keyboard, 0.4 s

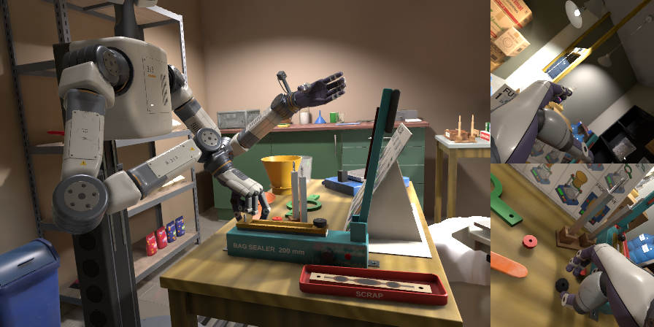R -4 278 836, 0 100 0, 93 0 -37, 35, tips 15 22 124, 24 72 125, 6 72 125, -10 41 66, -21 38 59. L 220 -63 1012, -7 -12 -99, -97 22 4, 96, tips 15 12 123, 21 -106 124, 4 -106 125, -13 -107 122, -28 -104 102. Base. Camera 317, -1 16 99, 100 6 0

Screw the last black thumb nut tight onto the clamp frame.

R> f18
